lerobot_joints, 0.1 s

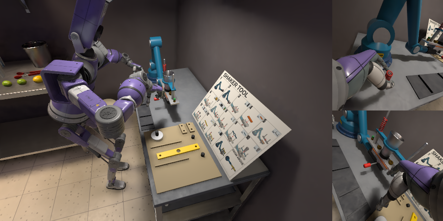R joints 109 49 -85 132 62 -64 43, 420 -45 188, 0 0 -100, 71 70 0, 95, tips 15 -9 124, 23 98 127, 6 103 125, -10 41 66. L joints 146 131 -136 83 139 -60 -37, 249 491 51, 19 -74 -64, -97 -25 0, 22, tips 15 -21 124, 15 -72 126, 6 -44 74, -10 -40 66. Torso joints 433. Base. Camera 490 -841 796, 0 76 -65, 100 0 -1
{"right_j1.pos": 108.7, "right_j2.pos": 49.4, "right_j3.pos": -85.5, "right_j4.pos": 131.8, "right_j5.pos": 61.7, "right_j6.pos": -63.6, "right_j7.pos": 43.0, "right_grip.pos": 99, "right_thumb_x.pos": 15.3, "right_thumb_y.pos": -9.4, "right_thumb_z.pos": 123.9, "right_index_x.pos": 23.1, "right_index_y.pos": 98.4, "right_index_z.pos": 126.5, "right_middle_x.pos": 5.8, "right_middle_y.pos": 103.2, "right_middle_z.pos": 125.3, "right_ring_x.pos": -9.9, "right_ring_y.pos": 40.5, "right_ring_z.pos": 66.0, "left_j1.pos": 146.0, "left_j2.pos": 130.5, "left_j3.pos": -135.6, "left_j4.pos": 83.1, "left_j5.pos": 138.6, "left_j6.pos": -59.8, "left_j7.pos": -36.6, "left_grip.pos": 23, "left_thumb_x.pos": 15.0, "left_thumb_y.pos": -21.4, "left_thumb_z.pos": 124.2, "left_index_x.pos": 15.3, "left_index_y.pos": -72.4, "left_index_z.pos": 125.5, "left_middle_x.pos": 5.8, "left_middle_y.pos": -43.9, "left_middle_z.pos": 74.3, "left_ring_x.pos": -9.9, "left_ring_y.pos": -40.5, "left_ring_z.pos": 65.5, "t1.pos": 433.2, "forward.pos": 0.0, "left.pos": 0.0, "turn_left.pos": 0.0}

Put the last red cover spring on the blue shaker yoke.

{"right_j1.pos": 108.6, "right_j2.pos": 49.4, "right_j3.pos": -85.6, "right_j4.pos": 131.8, "right_j5.pos": 61.6, "right_j6.pos": -63.5, "right_j7.pos": 43.0, "right_grip.pos": 100, "right_thumb_x.pos": 14.5, "right_thumb_y.pos": -9.8, "right_thumb_z.pos": 124.3, "right_index_x.pos": 23.6, "right_index_y.pos": 103.1, "right_index_z.pos": 124.5, "right_middle_x.pos": 5.8, "right_middle_y.pos": 103.3, "right_middle_z.pos": 125.2, "right_ring_x.pos": -9.9, "right_ring_y.pos": 40.7, "right_ring_z.pos": 65.8, "left_j1.pos": 146.5, "left_j2.pos": 130.9, "left_j3.pos": -135.4, "left_j4.pos": 83.1, "left_j5.pos": 137.7, "left_j6.pos": -60.1, "left_j7.pos": -36.1, "left_grip.pos": 23, "left_thumb_x.pos": 15.1, "left_thumb_y.pos": -21.4, "left_thumb_z.pos": 124.2, "left_index_x.pos": 15.2, "left_index_y.pos": -71.3, "left_index_z.pos": 125.5, "left_middle_x.pos": 5.7, "left_middle_y.pos": -44.0, "left_middle_z.pos": 74.5, "left_ring_x.pos": -9.9, "left_ring_y.pos": -40.5, "left_ring_z.pos": 65.6, "t1.pos": 433.4, "forward.pos": 0.0, "left.pos": 0.0, "turn_left.pos": 0.0}
